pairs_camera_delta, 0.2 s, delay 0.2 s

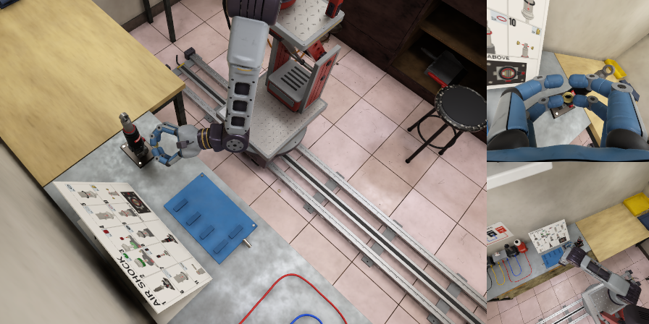R -263 -47 1028, -97 11 24, -16 -97 -19, 6, tips 18 -13 129, 18 9 128, -18 15 131, -18 -15 131. Base. Camera 1907, 6 -43 -90

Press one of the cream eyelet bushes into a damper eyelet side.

position x=-28 y=-32 z=-10 rotation rx=-13.9 ry=-6.4 rz=+25.2 grip=-1 thumb thumb_x=+0 thumb_y=+0 thumb_z=+0 index index_x=+0 index_y=+1 index_z=+0 middle middle_x=+0 middle_y=-6 middle_z=-3 ring ring_x=+0 ring_y=+7 ring_z=-4 | base forward=+0 left=+0 turn_left=+0.0
